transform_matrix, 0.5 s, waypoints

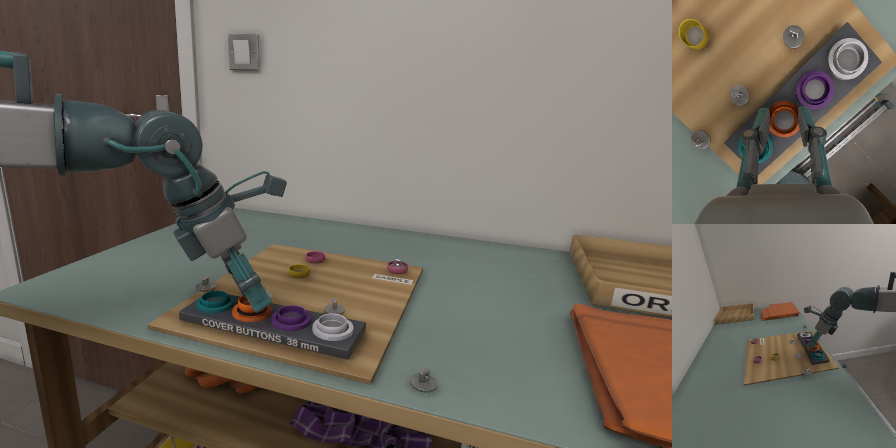R 484 483 55, 29 32 -90, 74 -67 0, 37. Camera 768 -1 320, -31 91 -28, 94 33 3
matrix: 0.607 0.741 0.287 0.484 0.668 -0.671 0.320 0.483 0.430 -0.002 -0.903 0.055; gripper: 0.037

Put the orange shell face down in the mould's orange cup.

matrix: 0.607 0.741 0.287 0.484 0.668 -0.671 0.320 0.483 0.430 -0.002 -0.903 0.048; gripper: 0.048
